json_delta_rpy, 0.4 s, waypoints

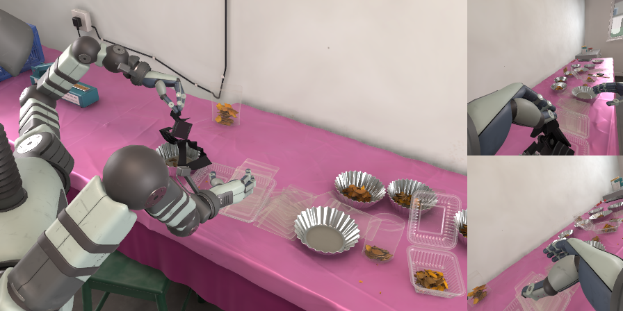R 483 167 187, 21 96 -21, 98 -20 4, 70, tips 13 -2 104, 18 81 105, 3 81 105, -10 81 102. L 386 364 268, 28 -62 -73, -96 -21 -19, 0, tips 13 -31 105, 19 -42 105, 4 -40 105, -11 -38 102. Camera 308 -646 843, 18 79 -59, 98 -21 1

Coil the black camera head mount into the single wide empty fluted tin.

{"right": {"position": {"x": -68.0, "y": 93.3, "z": -16.5}, "rotation": {"roll": -2.1, "pitch": 0.4, "yaw": 19.7}, "thumb": {"thumb_x": -0.1, "thumb_y": -0.2, "thumb_z": -0.1}, "index": {"index_x": 0.0, "index_y": 0.1, "index_z": 0.0}, "middle": {"middle_x": 0.0, "middle_y": -0.2, "middle_z": 0.0}, "ring": {"ring_x": 0.0, "ring_y": -0.2, "ring_z": 0.0}}, "left": {"position": {"x": -25.6, "y": -43.5, "z": -0.8}, "rotation": {"roll": -1.5, "pitch": -0.4, "yaw": -7.0}, "thumb": {"thumb_x": 4.8, "thumb_y": -35.5, "thumb_z": -20.5}, "index": {"index_x": -4.7, "index_y": 22.8, "index_z": -13.0}, "middle": {"middle_x": 0.8, "middle_y": 10.7, "middle_z": -6.1}, "ring": {"ring_x": 0.1, "ring_y": -0.7, "ring_z": -0.1}}}
